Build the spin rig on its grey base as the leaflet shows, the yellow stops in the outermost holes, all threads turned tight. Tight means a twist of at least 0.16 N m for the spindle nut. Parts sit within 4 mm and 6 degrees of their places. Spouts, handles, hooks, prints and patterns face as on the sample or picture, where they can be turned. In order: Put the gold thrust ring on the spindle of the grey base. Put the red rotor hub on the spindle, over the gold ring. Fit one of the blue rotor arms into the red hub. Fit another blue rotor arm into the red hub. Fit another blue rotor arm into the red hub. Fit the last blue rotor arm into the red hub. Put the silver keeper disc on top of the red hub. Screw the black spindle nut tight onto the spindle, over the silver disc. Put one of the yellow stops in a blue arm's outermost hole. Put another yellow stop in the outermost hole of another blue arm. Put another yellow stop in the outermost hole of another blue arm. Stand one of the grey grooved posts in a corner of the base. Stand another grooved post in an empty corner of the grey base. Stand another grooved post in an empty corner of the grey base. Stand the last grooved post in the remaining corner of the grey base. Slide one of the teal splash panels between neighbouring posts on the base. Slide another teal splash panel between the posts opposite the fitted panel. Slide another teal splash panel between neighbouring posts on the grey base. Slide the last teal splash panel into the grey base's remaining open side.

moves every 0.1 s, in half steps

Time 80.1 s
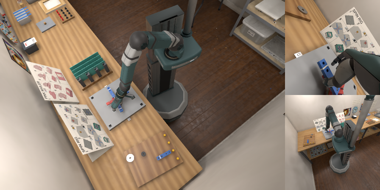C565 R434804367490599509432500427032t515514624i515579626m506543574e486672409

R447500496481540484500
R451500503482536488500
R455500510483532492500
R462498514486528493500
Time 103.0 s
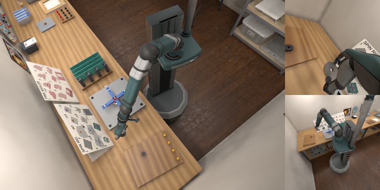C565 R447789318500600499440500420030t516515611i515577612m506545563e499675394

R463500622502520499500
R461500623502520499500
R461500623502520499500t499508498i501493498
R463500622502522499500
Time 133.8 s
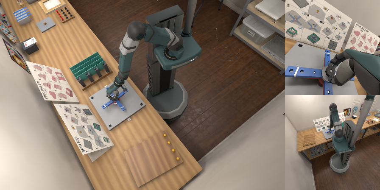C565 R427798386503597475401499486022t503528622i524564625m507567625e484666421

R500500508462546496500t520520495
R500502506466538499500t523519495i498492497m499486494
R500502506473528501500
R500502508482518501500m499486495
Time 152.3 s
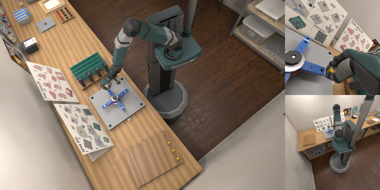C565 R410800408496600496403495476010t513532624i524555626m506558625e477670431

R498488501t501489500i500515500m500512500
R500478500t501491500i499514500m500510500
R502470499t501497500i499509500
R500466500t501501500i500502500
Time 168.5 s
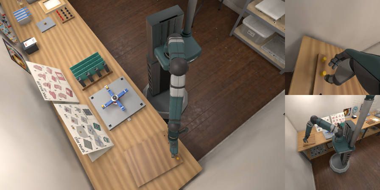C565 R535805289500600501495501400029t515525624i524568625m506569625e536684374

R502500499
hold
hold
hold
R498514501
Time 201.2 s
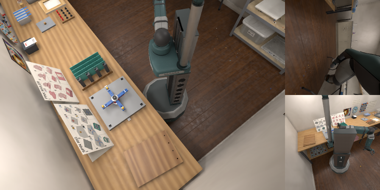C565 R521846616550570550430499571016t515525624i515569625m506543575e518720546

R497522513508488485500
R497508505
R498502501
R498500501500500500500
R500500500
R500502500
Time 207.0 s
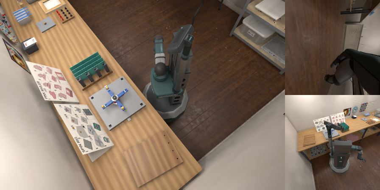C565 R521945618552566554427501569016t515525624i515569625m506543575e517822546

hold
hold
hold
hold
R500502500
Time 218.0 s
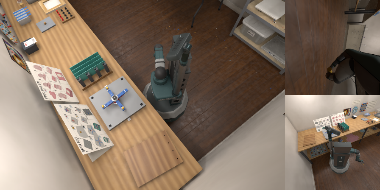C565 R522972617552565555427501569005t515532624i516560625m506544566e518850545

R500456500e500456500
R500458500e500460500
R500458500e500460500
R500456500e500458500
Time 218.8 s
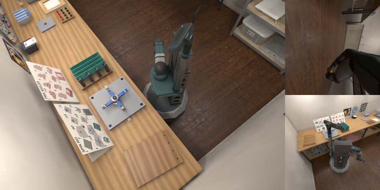C565 R522954617552565555427501569005t515532624i516560625m506544566e518831545

R500454500e500456500
R500454500e500456500
R500456500e500458500
R500458500e500458500
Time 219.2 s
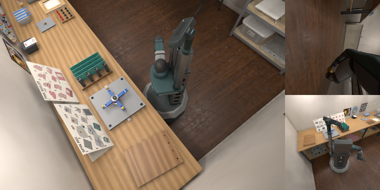C565 R522943617552565555427501569005t515532624i516560625m506544566e518821545

R500460500e500462500
R500468500e499470498
R500476500e499478498
R500486500
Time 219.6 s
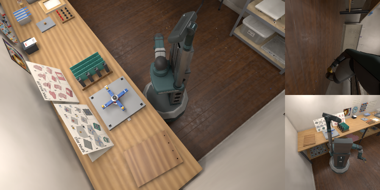C565 R522937617552565555427501569005t515532624i516560625m506544566e518814545

hold
R500496500
hold
hold
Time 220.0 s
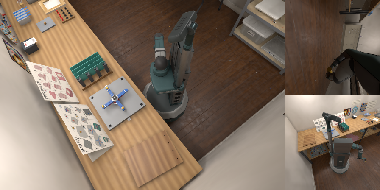C565 R522936617552565555427501569005t515532624i516560625m506544566e518814545

hold
R500498500
R500492500e500494500
R500484500e500486500
R500476500e500478500
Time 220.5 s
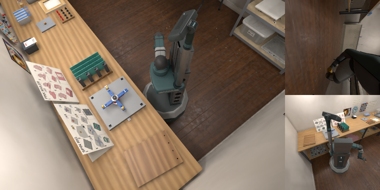C565 R522933617552565555427501569005t515532624i516560625m506544566e518812545

R499468498e500470500
R500460500e500462500
R500454500e500456500
R500448500e501450502
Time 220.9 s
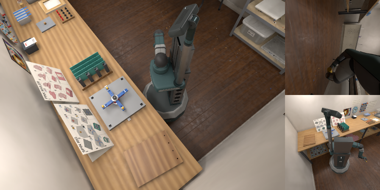C565 R522924617552565555427501569005t515532624i516560625m506544566e518803545

R500444500e501446502
R500448500e501450502
R500454500e500456500
R500458500e500460500
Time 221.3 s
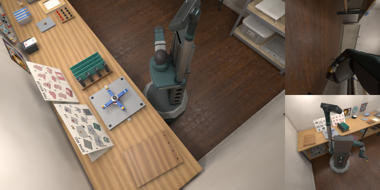C565 R522913617552565555427501569005t515532624i516560625m506544566e518792545

R500458500e500460500
R500456500t501504499i500497500e500458500
R500456500e500456500
R500456500e500456500
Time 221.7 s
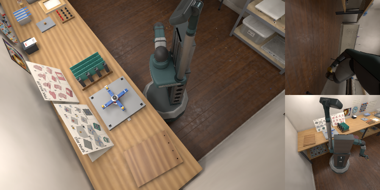C565 R522904617552565555427501569004t516533624i516560626m506544566e518783545

R500454500e500456500
R500452500e500454500
R500456500e500458500
R500458500e500460500
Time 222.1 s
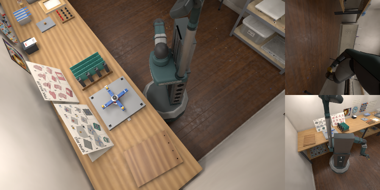C565 R522894617552565555427501569004t516533624i516560626m506544566e518773545

R500456500e500458500
R500456500t500504499i501495498e500456500
R500456500e500458500
R502458499e500458500
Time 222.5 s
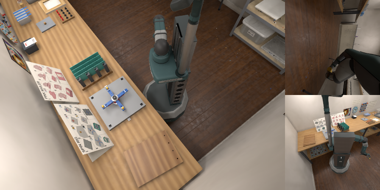C565 R522885617552565555427501569004t516533624i516560625m506544566e518763545

R502458499e500460500
R500456500e500458500
R500452500e500454500
R500454500e500454500
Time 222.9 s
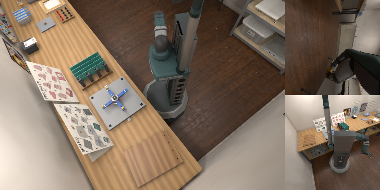C565 R522874617552565555427501569004t516533624i516560625m506544566e518754545

R500456500e500458500
R500456500e500458500
R500456500e500458500
R500464500e499464498
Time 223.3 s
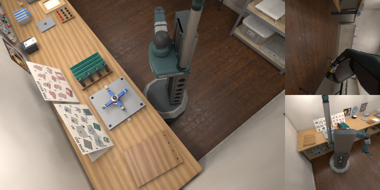C565 R522865617552565555427501569004t516533624i516560625m506544566e518744545

R500472500e499474498
R500480500e499482498
R499488498
hold
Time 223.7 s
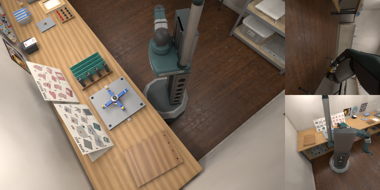C565 R522862617552565555427501569004t516533624i516560625m506544566e518740545

hold
hold
hold
R490488492500502506500
R478476481500504515500
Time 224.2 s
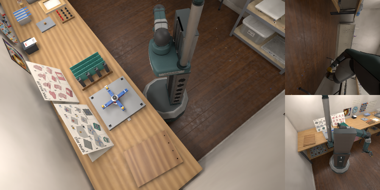C565 R521861616551566555428499569004t516533624i516560625m506544566e517738545

R461460465498508523500
R446446453497512534500
R433434444494516541500t499505499
R427428437492516546500t500506499i501494499
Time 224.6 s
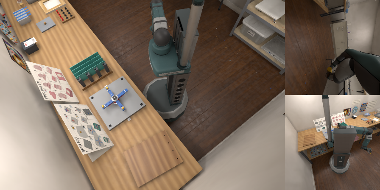C565 R509850606539578549436485575004t516532624i516560625m506544566e512724546

R424424434490518546500t500508498i501493498m500501498
R424424434488518547500t501508498i501492498
R424426434488516547500t500509497i501490497m500501498
R422426432488516547500t501510497
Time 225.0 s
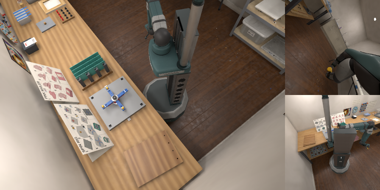C565 R493835591515591538453472584004t515533624i516559625m506545564e503705543

R422426432485516545500i502490497m500500499
R422426434483516546500
R420428435481516545500
R420428433480514543500
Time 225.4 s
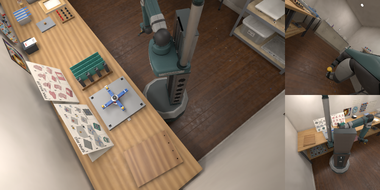C565 R475819576487595527474471592004t515533624i516559625m506545563e494689535

R420428433480514541500
R422430432478512541500
R420430433476512540500
R420430433475512538500
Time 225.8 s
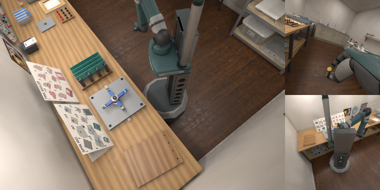C565 R458803561460591514491481598004t515533624i516559625m506545563e487674523

R420430433473512536500
R422432434472512534500
R427438437473510532500
R435448445476508527500
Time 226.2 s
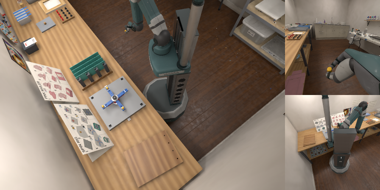C565 R443790548441581502501498600004t515533624i516559625m506545563e483661507

R450460460482506519500
R467474472489504511500
R482486486493502506500t501508498i500491497
Rt501505499i500495498
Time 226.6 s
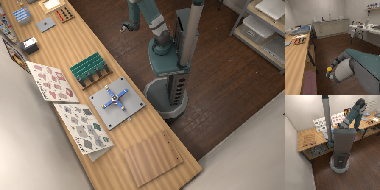C565 R434782540431572496505511599004t515533624i516559625m506545563e483656500

Rt501503499i500496499m500500501
Rt501504499m500500502
R499500498
Rt500504499 B499500505
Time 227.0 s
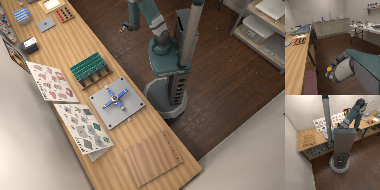C565 R433781540431572495505511599005t516533624i516560626m506545565e483656500

B497500515
B495500527
R499500498 B493500538
B492500548
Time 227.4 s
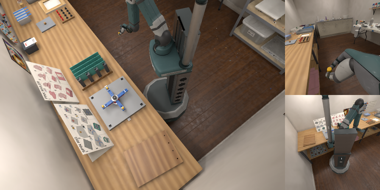C565 R431781534431572491499511599005t516533624i516560626m506545565e482656497

B490499557
R500498500500500500500 B489499563
B487499569
R499500498 B486499574
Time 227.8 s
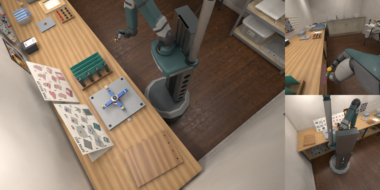C565 R423781513434572477479511597005t516533624i516560626m506545565e482656487

B486499577
B486499578
B486499578
B486499577
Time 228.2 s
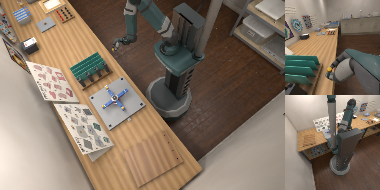C565 R421782486442572462456511589005t516533624i516560626m506545565e483656476

B487499574
B488499568
B489499561
R500500500 B490499554
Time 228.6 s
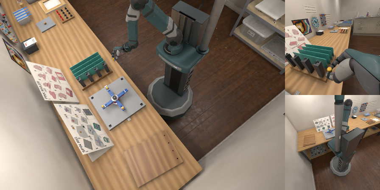C565 R423782466450572452440511580005t516533624i516560626m506545565e487656466

B492499546
B494499536
R498500501 B495500525
B497500515
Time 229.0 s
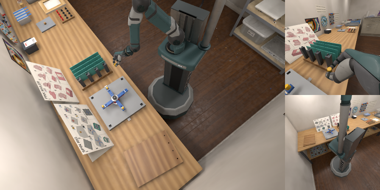C565 R427782451457572446430511571005t516533624i516560626m506545565e490656461

R501500502
hold
hold
hold
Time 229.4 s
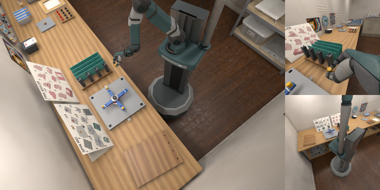C565 R428782450457572446430511570005t516533624i516560626m506545565e490656461

R509504479500494500500
R520510453500488500500t499506498i501492497
R533518423500480500500t499507498m500500499
R544524401500472500500t499508498i501491497
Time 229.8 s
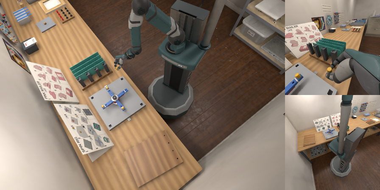C565 R432784441462572442424511564004t515533624i516559625m507545565e489658456

R548526388500468500500t500509498
R549526381500466500500t501511497i502489497m500500499
R549526381500466500500t501513496i502487496
R546526388500468500500t502515496i503485495m500500499
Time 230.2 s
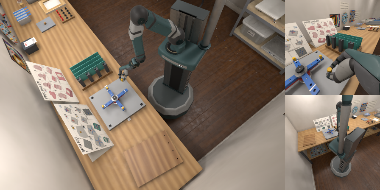C565 R443789417476573436411510544004t515533624i516559625m507545563e487662442

R537526413500476500500t502517495i503484494
R524524442498484501500t502518494i503482493
R513514470t502515495i502485494
Rt502509497i501490497
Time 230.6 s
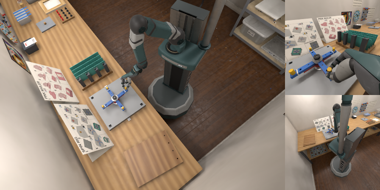C565 R449794405485573433406510533003t515534624i517559625m507545563e486667433

R501500498t501507498i500492498
hold
R500500500500498500500i501492497
R499502502503496505500
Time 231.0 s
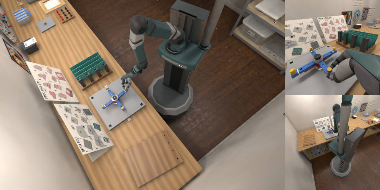C565 R449794404485573433406510532004t515533624i516559626m507545563e486667433

R497506505503496510500
R497510503502496508500
R497510503501498504500
hold
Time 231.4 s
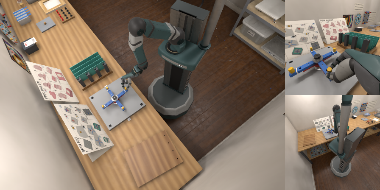C565 R448796405483573434405504530004t515533624i516559625m507545563e483670432

R501502502
hold
hold
R500502500
R498504501
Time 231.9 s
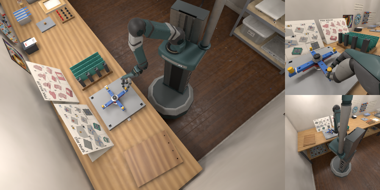C565 R448796405482573434405504530004t515533624i516559625m507545563e483671432

R498506501
R498506501
R500506500
R500506500
